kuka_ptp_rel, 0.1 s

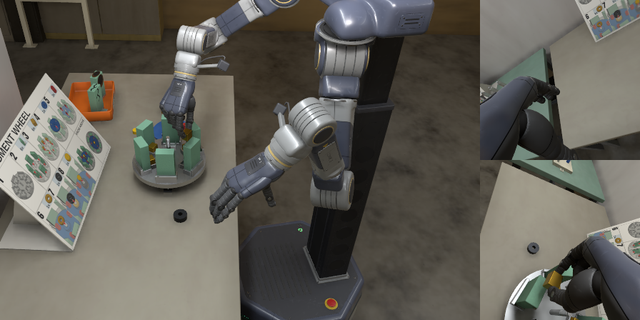R joints 24 51 -74 105 48 -78 16, 410 39 196, -9 -1 -100, 60 80 -6, 9, tips 15 31 124, 16 65 125, 6 45 63, -10 42 56, -22 42 51. L joints 75 32 -21 120 46 -115 -22, 341 420 274, 0 0 -100, -100 0 0, 96, tips 15 12 123, 21 -106 124, 4 -106 125, -13 -107 122, -28 -104 102. Torso joints 662. Base. Camera 527 1099 987, -19 -74 -64, -98 22 4

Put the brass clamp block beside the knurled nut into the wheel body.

R: PTP_REL {A1 1.76, A2 -0.58, A3 -0.60, A4 -0.57, A5 1.05, A6 0.83, A7 -2.89}
R: GRIP(0.0)
L: PTP_REL {A1 0.04, A2 -0.16, A3 -0.05, A4 0.02, A5 -0.09, A6 0.09, A7 -0.11}
